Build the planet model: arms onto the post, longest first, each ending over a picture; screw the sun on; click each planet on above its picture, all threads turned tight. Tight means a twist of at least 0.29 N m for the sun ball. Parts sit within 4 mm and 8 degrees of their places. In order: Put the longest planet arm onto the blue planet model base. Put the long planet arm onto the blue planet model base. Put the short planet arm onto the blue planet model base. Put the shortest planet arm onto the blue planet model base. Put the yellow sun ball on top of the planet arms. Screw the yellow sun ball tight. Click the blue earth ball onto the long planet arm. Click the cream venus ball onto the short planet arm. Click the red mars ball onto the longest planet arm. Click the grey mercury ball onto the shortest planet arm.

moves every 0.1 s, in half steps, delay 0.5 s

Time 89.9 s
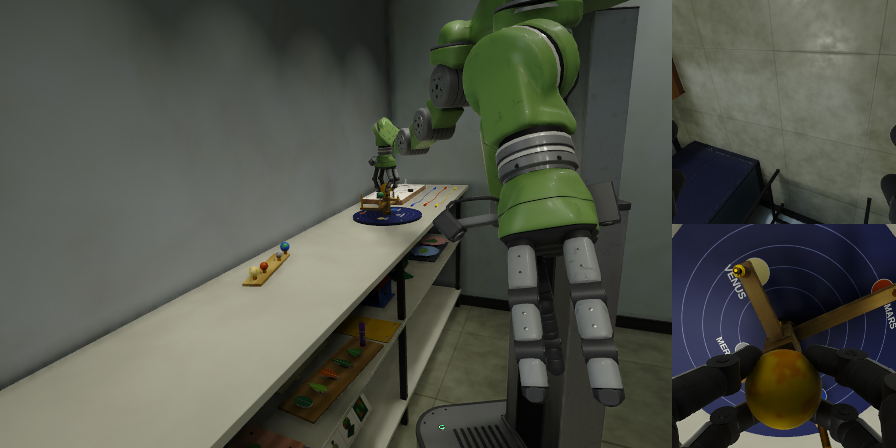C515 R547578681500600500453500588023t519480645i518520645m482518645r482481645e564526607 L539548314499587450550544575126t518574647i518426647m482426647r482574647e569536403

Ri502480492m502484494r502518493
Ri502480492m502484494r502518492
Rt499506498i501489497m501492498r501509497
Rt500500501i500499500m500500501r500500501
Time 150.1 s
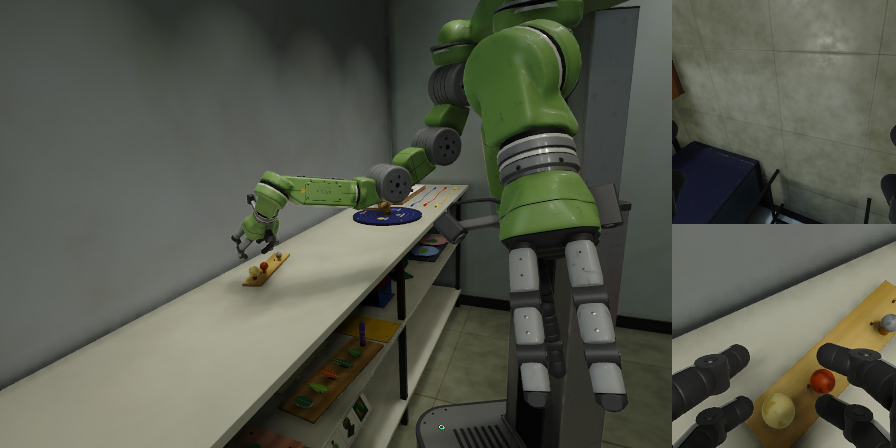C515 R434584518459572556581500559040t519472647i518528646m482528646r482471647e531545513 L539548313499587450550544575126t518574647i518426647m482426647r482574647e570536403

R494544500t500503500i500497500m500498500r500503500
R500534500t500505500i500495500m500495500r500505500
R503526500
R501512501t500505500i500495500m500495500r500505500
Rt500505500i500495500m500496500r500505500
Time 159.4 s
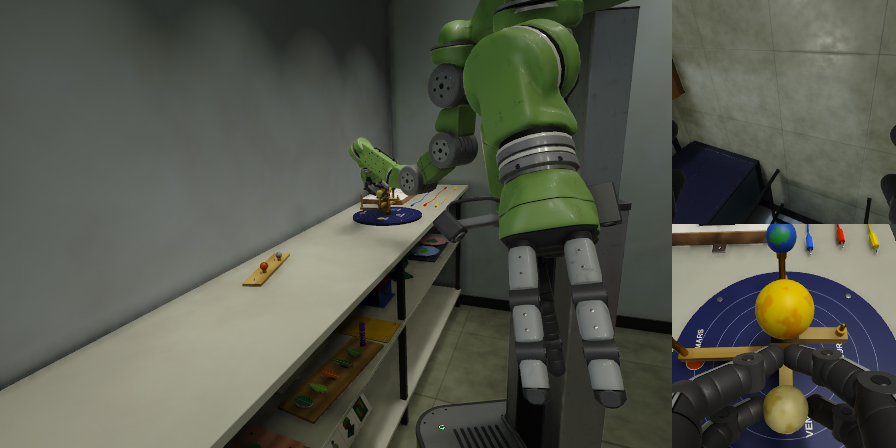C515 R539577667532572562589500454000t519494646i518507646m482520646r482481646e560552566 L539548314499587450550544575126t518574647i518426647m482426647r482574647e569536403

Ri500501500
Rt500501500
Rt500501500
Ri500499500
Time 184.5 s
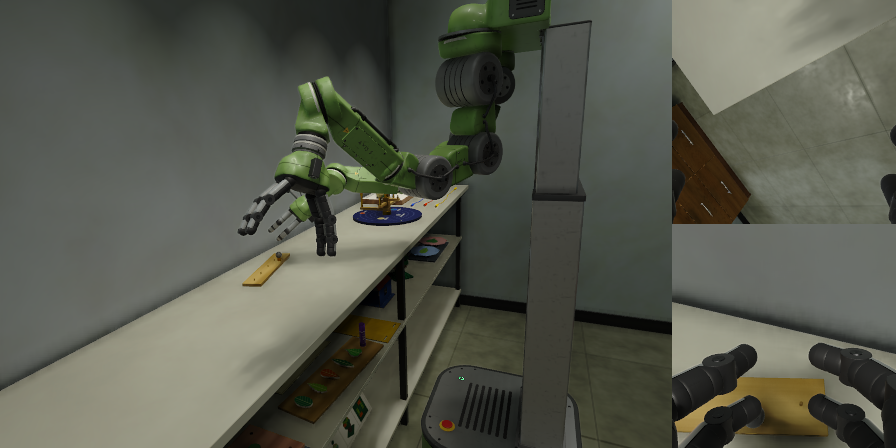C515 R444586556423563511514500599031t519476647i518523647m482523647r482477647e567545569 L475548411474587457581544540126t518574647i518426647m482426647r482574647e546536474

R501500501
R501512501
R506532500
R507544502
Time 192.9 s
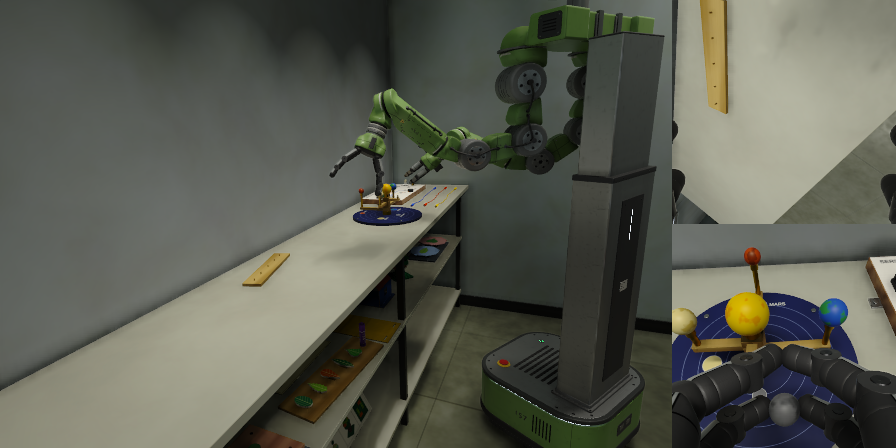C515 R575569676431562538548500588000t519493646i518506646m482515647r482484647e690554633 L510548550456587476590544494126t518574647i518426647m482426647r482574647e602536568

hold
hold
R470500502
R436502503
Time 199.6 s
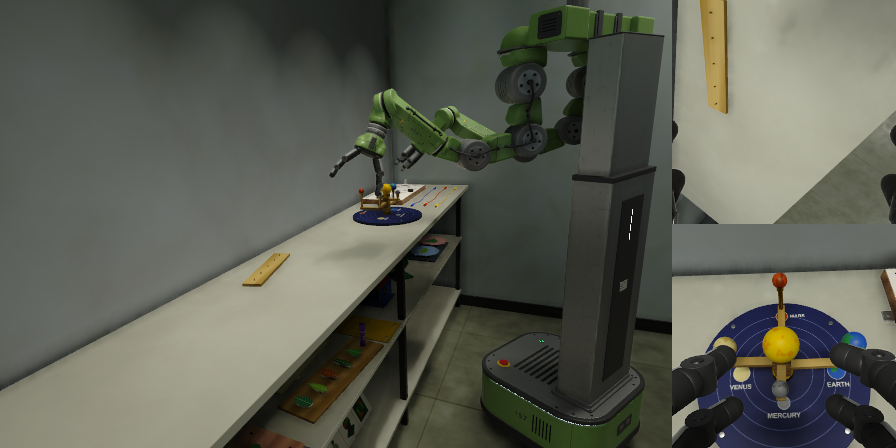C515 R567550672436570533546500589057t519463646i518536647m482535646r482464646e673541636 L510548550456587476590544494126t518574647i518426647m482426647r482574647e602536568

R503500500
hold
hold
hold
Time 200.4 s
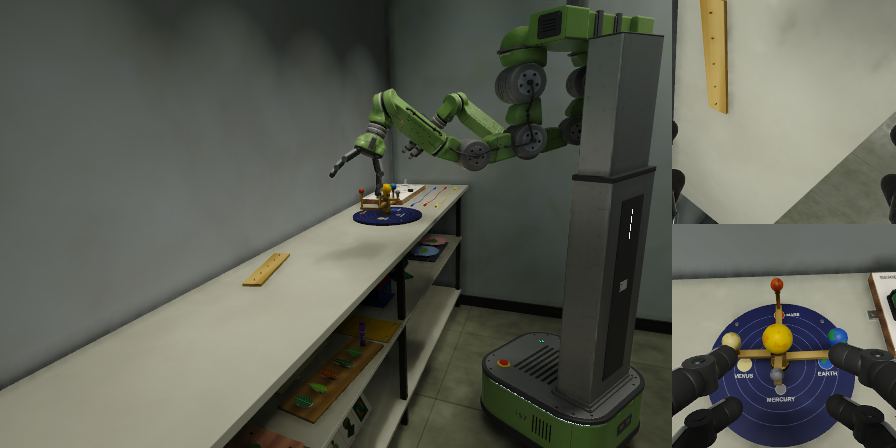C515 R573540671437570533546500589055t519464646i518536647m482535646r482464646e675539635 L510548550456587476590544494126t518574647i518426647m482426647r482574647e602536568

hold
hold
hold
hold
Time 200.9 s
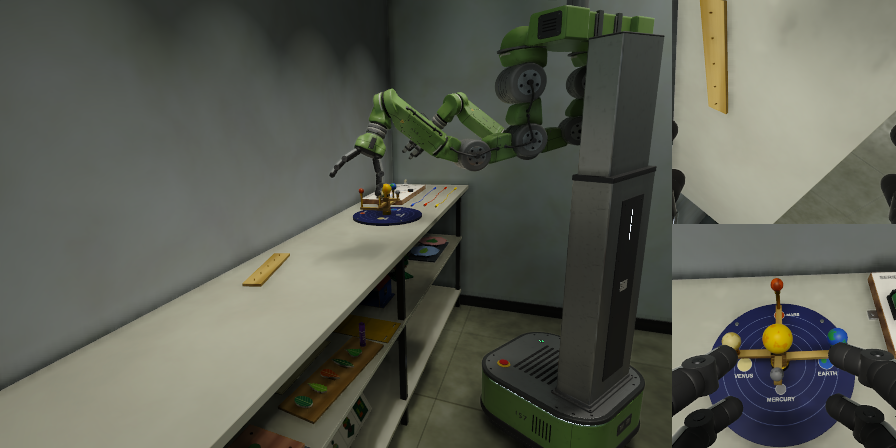C515 R573540671437570533546500589055t519464646i518536647m482535646r482464646e675539635 L510548550456587476590544494126t518574647i518426647m482426647r482574647e602536568

done
